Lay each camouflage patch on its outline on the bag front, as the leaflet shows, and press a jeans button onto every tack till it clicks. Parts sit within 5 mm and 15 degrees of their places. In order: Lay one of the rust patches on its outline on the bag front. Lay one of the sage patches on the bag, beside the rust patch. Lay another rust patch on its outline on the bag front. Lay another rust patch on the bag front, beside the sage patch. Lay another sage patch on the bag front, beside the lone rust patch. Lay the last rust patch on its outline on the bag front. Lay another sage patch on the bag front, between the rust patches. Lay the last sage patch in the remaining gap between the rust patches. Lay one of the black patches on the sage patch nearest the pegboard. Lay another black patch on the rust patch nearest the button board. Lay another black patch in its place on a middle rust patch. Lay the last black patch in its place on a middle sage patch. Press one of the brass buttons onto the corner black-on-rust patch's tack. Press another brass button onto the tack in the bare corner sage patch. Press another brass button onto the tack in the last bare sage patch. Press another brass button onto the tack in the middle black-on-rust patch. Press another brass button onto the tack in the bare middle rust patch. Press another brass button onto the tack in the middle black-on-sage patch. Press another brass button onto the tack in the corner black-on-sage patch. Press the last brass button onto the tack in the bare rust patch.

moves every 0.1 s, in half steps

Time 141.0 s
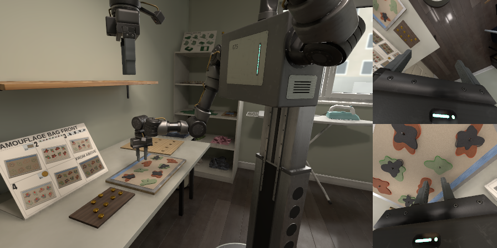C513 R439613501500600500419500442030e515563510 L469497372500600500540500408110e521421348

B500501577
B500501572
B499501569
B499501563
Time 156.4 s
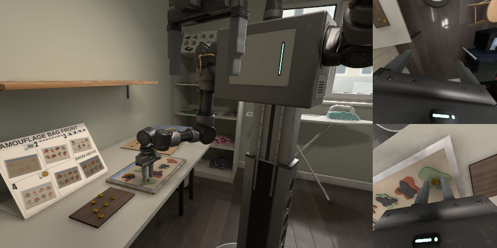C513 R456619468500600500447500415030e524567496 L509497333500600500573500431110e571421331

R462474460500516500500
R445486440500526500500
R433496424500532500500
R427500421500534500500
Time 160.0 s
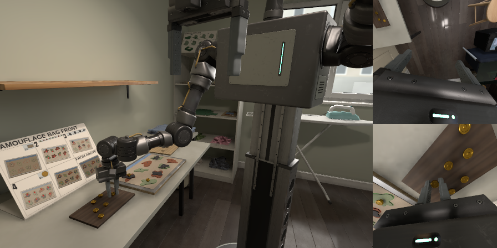C513 R426621436500600500422500438020e494561464 L509497333500600500573500432110e571421331

R518460582
R525480607
R528496619
R529500621
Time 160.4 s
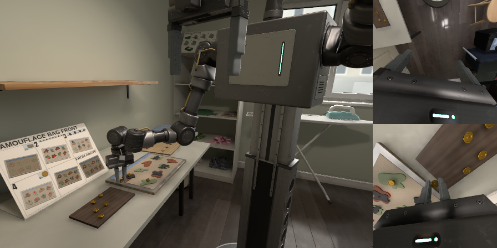C513 R430615454500600499422500438019e498564480 L509497333500600500573500432110e571421331

R526500620
R527500620
R527502620
R526504618
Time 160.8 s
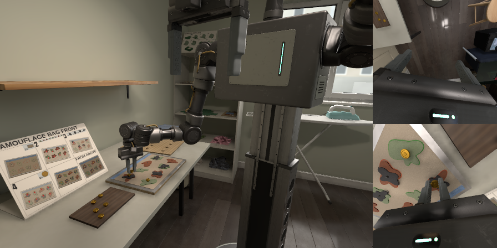C513 R435615478500600499422500438019e507566491 L509497333500600500573500432110e571421331

R525506607
R521508592502500501500
R515508565
R509504542
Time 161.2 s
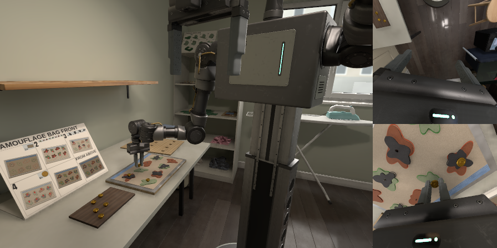C513 R439617496500600500422500438019e513566494 L509497333500600500573500432110e571421331

R505502520
hold
hold
hold
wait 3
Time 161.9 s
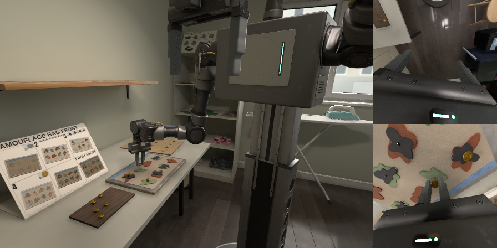C513 R440617498500600500422500438019e513566494 L509497333500600500573500432110e571421331

R501512498
R501524498
R501530498
R501526498
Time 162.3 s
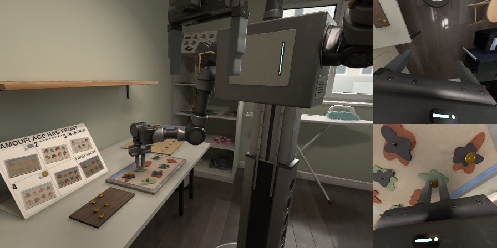C513 R440621498500600500422500438019e513567491 L509497333500600500573500432110e571421331

R500524500
R502522501
R502516501
hold
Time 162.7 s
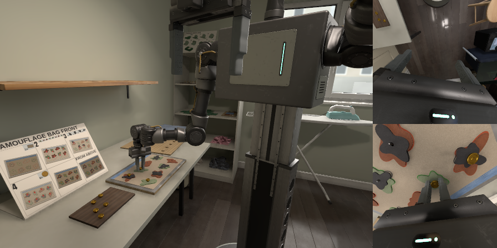C513 R440623498499600500422500438019e513567488 L509497333500600500573500432110e571421331

R500502500
R500492500
R500490500
hold
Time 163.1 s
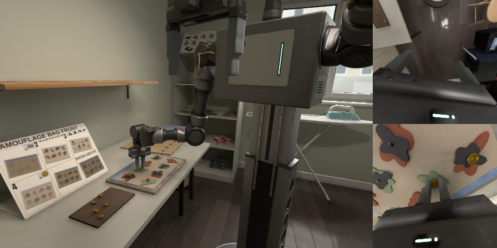C513 R440623498500600500422500438019e513567489 L508497333500600500573500431110e571421331

hold
hold
hold
R500490500500500500511
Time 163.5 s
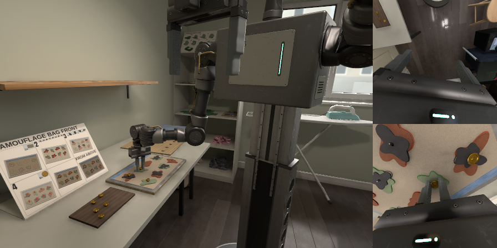C513 R440623498500600500422500438019e513567489 L508497333500600500573500432110e571421331

hold
hold
hold
hold
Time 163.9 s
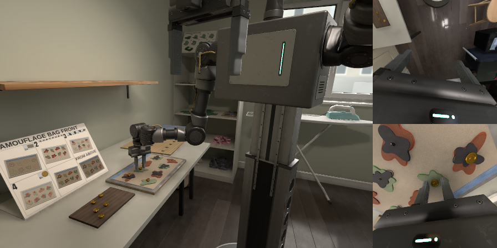C513 R440622498500600500422500438030e513567490 L509497333500600500573500432110e571421331

hold
R502494501
R502480499
R492468483500498500500
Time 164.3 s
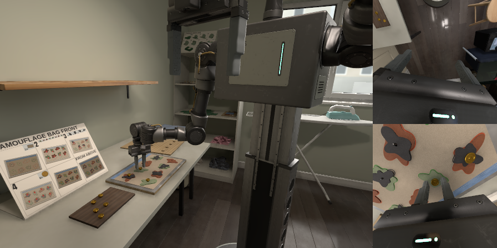C513 R440620498500600500422500438030e513567491 L509497333500600500573500432110e571421331

R480468455500492500500
R464476425500484500500
R453490405500480500500
R448496393500478500500
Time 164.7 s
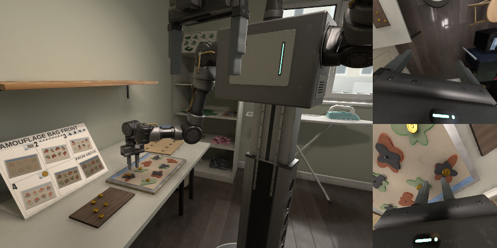C513 R433616483500600501429501430030e507566492 L509497333500600500573500432110e571421331

R449500389500478500500
R449498389498478501500
R448498391498478501500
R449500389498478499500
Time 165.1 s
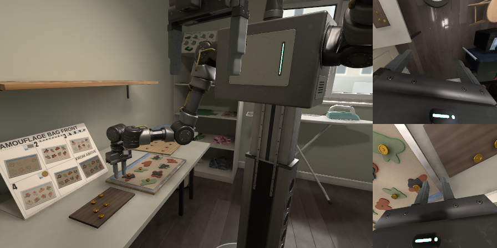C513 R423616462500600500440500420030e496563481 L509497333500600500573500432110e571421331

R448504391500478500500
R451506396500484500500
R456510408499492502500
R466510430
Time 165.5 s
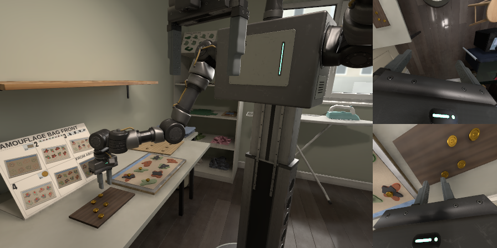C513 R414618442500600501448501415030e486558466 L509497333500600500573500432110e571421331

R479508452
R489504474
hold
hold
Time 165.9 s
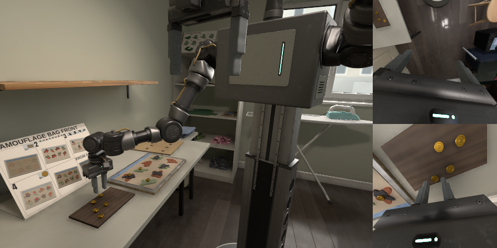C513 R412619438500600500447500415030e483555460 L509497333500600500573500432110e571421331

hold
hold
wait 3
R500516500
R500532500
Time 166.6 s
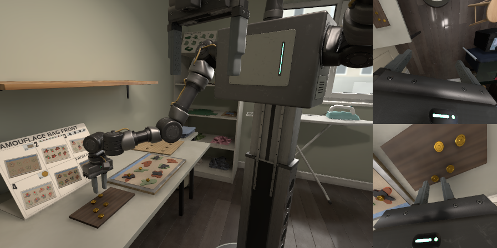C513 R412619438500600500447500415030e483555460 L509497333500600500573500432110e571421331

R500538500
R498532499
R500520500
hold
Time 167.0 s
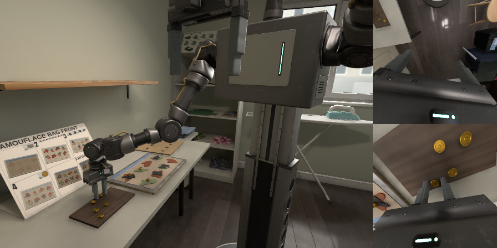C513 R411626438500600500447500415030e482554458 L509497333500600500573500432110e571421331

hold
R500500500500500500470
R500500500
hold
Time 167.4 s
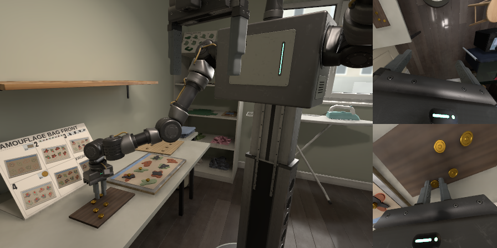C513 R411626438500600500447500415019e482554458 L509497333500600500573500432110e571421331

hold
R502498501
R502486501
R503470503
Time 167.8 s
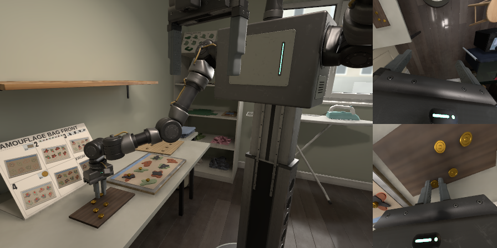C513 R412624438500600500447500415019e483554458 L509497333500600500573500432110e571421331

R512452516
R530446532
R558460552
R577480570
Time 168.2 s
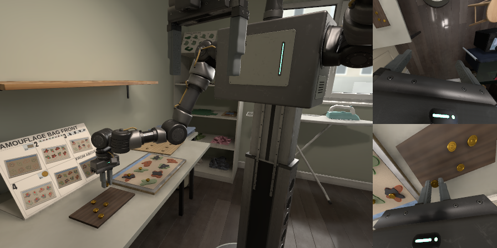C513 R419616445499600500447500415019e488559467 L509497333500600500573500432110e571421331

R589496580
R591500583
R589502582
R589500582e579516579
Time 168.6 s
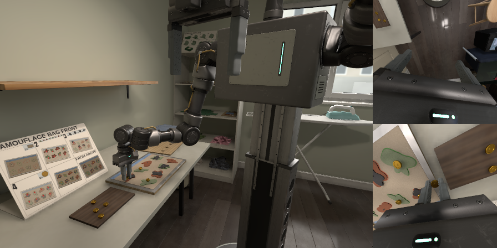C513 R436615460499600500447500415019e504565484 L509497333500600500573500432110e571421331

R590500585e582510576
R589502582
R588504584
R585504581
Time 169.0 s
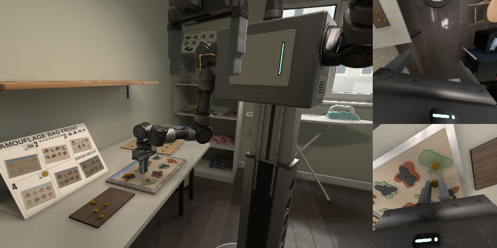C513 R453616476500600500447500415019e521567497 L509497333500600500573500432110e571421331

R579506573
R568506561
R548506543
R530506527
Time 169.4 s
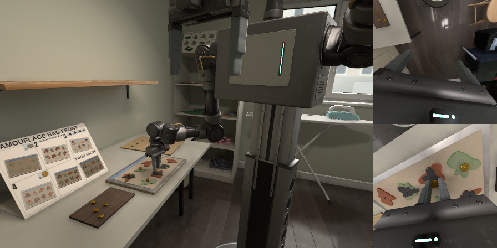C513 R465617487500600500447500415019e536566500 L509497333500600500573500432110e571421331

R513504514
hold
hold
hold
hold
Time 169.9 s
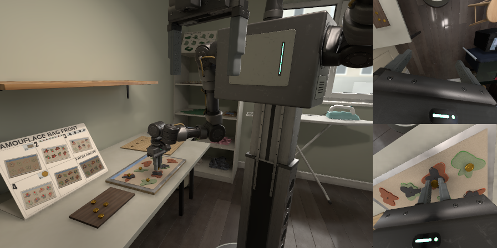C513 R465617488500600500447500415019e538565500 L509497333500600500573500432110e571421331

R502512501
R502524501
R501528498
R498524499
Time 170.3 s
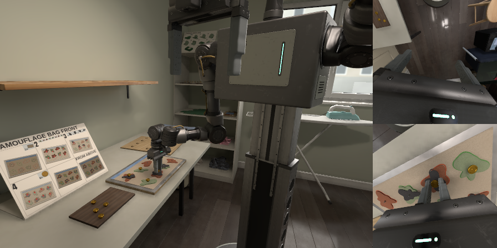C513 R466621488500600500447500415019e538566496 L509497333500600500573500432110e571421331

R500522500
R500520500
hold
hold
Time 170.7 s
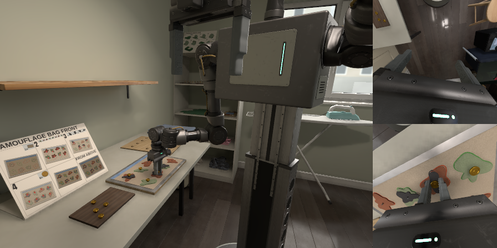C513 R466623488499600500447500415019e539566492 L509497333500600500573500432110e571421331

R499500502
R500490500
R500488500
hold
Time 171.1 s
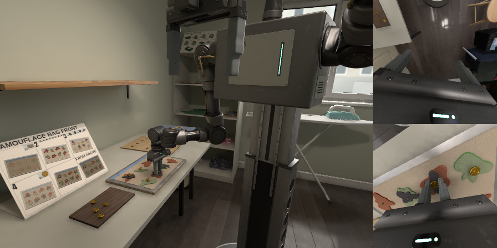C513 R466623488501600500448500415019e539566494 L508497333500600500573500431110e571421331

hold
hold
hold
R500492500500500500511
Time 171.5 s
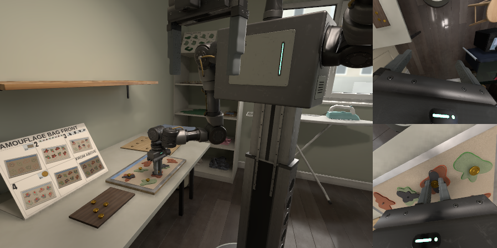C513 R466623488500600500447500415019e539566494 L508497333500600500573500432110e571421331

hold
hold
R502494501
hold
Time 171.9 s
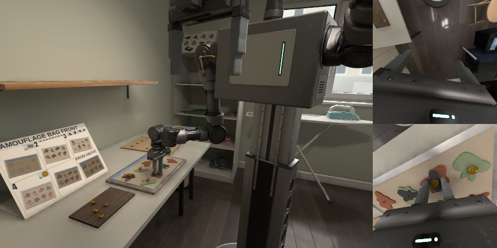C513 R466621488500600500447500415030e538566495 L509497333500600500573500432110e571421331

hold
R500494500
R502480501
R491470489
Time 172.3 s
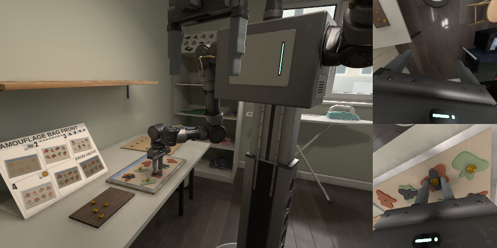C513 R465619488500600500447500415030e538566497 L509497333500600500573500432110e571421331

R470472466
R445480440
R425490416
R413496404498494499500
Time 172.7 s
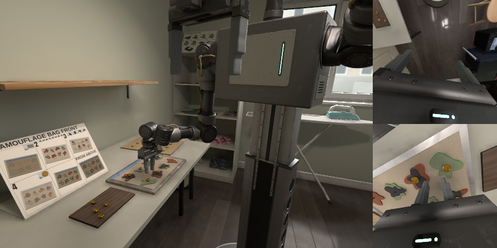C513 R454616476500600501448500415030e527566499 L509497333500600500573500432110e571421331

R409500398498486499500
R407498398500472500500
R407498396499458502500
R407498398499444502500
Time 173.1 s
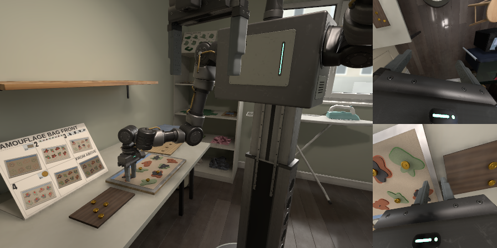C513 R436616456500600501467501406030e507566486 L509497333500600500573500432110e571421331

R407498396498434499500
R409500398500434500500
R413502400499438502500
R420506410498454501500
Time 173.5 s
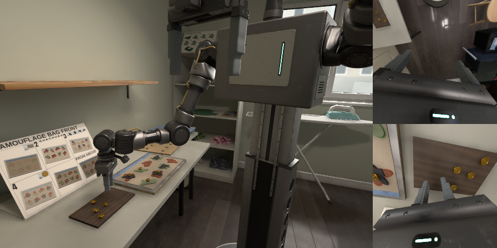C513 R419616437500600501508501400030e491560468 L509497333500600500573500432110e571421331

R434510425498476501500
R450510444
R469510464499498502500
R483506480
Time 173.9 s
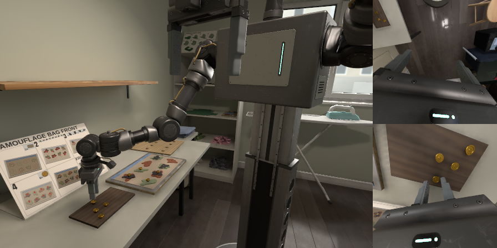C513 R410618426500600500515500401030e480553457 L509497333500600500573500432110e571421331

hold
hold
hold
hold
hold
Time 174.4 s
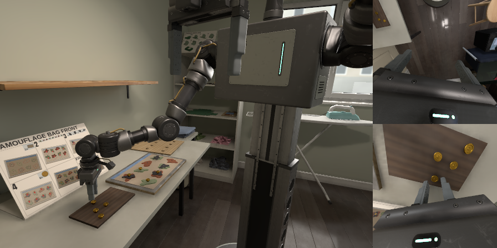C513 R410619426500600500515500401030e480552456 L509497333500600500573500432110e571421331

R499516502
R499532502
R500538500
R500532500
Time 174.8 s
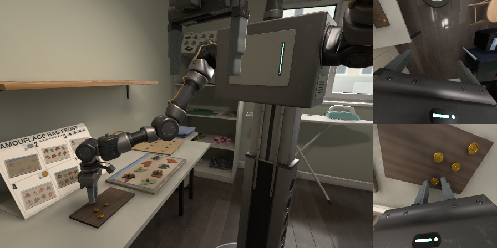C513 R410623426500600500515500401030e479551455 L509497333500600500573500432110e571421331

R500520500
hold
hold
R502500501500500500470
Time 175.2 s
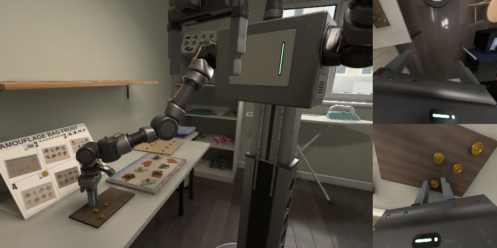C513 R409626426500600500515500401030e478551454 L509497333500600500573500432110e571421331

R502500501
R500500500
hold
hold
hold
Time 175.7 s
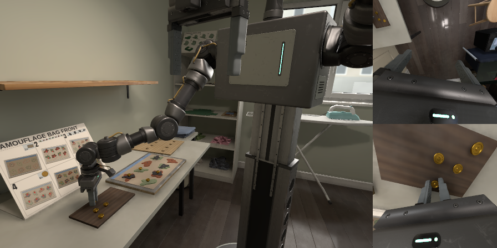C513 R410626426500600500515500401019e478551454 L509497333500600500573500432110e571421331

R500496500
R500484500
R501468504
R501452525
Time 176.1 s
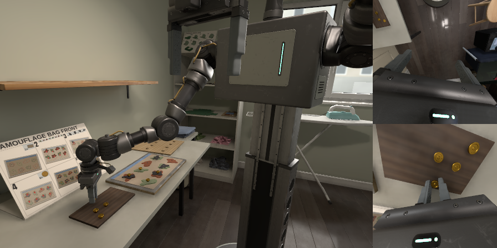C513 R409622426500600500515500401019e479551455 L509497333500600500573500432110e571421331

R503446553
R504460587
R507482610
R514498625
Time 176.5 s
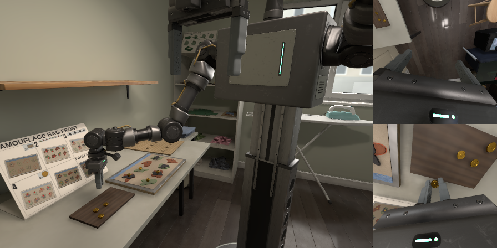C513 R410615443500600500515500401019e483556465 L509497333500600500573500432110e571421331

R517500628
R524500626
R529500621
R536500621
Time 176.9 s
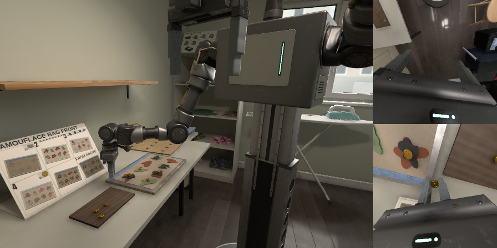C513 R415615467500600500515500401019e491561477 L509497333500600500573500432110e571421331

R540500620
R546500615
R550502615
R557502612
